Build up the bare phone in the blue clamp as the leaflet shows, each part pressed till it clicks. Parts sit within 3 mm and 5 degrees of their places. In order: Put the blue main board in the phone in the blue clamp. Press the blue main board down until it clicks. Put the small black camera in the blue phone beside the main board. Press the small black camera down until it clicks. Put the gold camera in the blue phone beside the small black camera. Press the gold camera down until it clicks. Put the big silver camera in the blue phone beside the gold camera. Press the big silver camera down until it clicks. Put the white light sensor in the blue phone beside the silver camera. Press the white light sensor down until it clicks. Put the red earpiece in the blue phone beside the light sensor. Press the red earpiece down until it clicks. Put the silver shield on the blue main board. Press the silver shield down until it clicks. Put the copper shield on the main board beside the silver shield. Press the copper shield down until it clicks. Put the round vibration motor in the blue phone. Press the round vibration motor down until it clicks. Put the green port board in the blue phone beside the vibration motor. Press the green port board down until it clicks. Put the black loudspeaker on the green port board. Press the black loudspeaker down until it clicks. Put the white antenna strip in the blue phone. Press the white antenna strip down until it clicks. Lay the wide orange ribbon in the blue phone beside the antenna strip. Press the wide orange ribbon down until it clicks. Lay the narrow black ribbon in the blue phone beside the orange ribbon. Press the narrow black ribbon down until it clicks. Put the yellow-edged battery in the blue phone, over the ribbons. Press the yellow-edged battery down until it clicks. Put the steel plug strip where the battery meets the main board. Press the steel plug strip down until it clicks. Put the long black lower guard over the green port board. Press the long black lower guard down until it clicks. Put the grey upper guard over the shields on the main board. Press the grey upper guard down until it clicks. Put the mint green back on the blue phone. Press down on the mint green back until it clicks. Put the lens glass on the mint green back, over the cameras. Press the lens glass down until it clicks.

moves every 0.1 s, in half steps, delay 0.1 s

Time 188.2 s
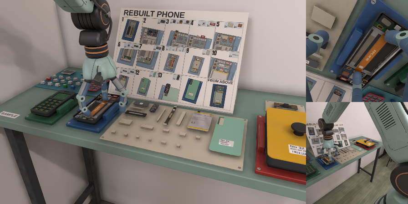C528 R462588410502600499406502535094t500445647i547527646m452528646e441475343

Rm500499501
hold
R500502500500502500500
hold
hold
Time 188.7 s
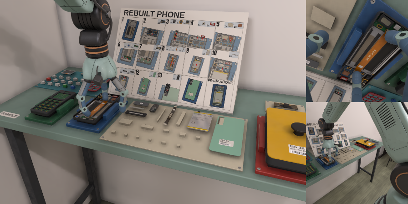C528 R462588410501600499407501536094t500445647i547528647m453527647e441474343

R500504500i501500500m499501500
hold
R500504500499498498500
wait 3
R500506500
R500510500
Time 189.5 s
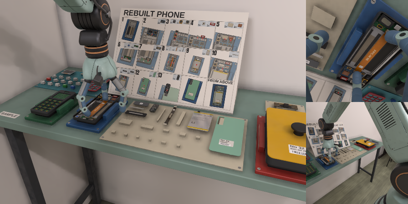C528 R462588410502600499406502535094t500445647i547528647m453527647e441474343

R500516500
R502520499
R500522500
R500526500
R500532500
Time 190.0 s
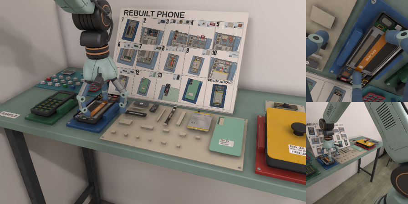C528 R462588411501600500406501535094t500445647i548527646m453527646e442475343

R501502502500500500500
R500500500498500496500i500501502
hold
Ri499500501
R500504500m501500500
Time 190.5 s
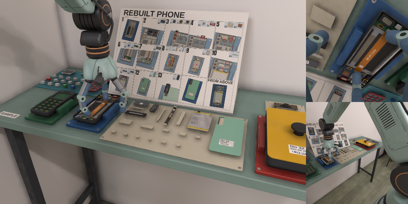C528 R462588411501600499406501535095t500445647i548528647m451528647e442475343

hold
Rm502500500
R499490498
R499468498
R499464498
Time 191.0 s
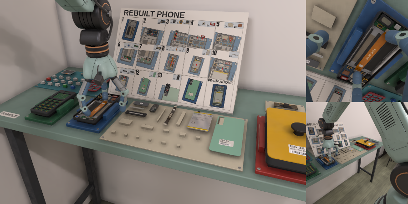C528 R462586410501600499406501535095t500445647i548528647m452528647e441474343

R500482500i500500499
Rm500499500
hold
Rt500499500i502501500m498501500
R506494499499500498500t500491500i508505500m492505500
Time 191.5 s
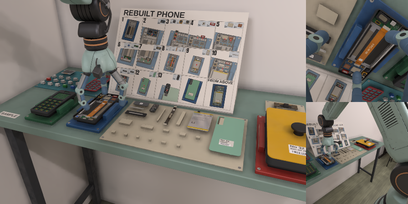C528 R462583411502600499406502535094t500445647i548528646m452527647e441473341

R514486497m492505500
R536484495497500495500
R562490493495500491500
R584498493495500487500
R595500492494498485500
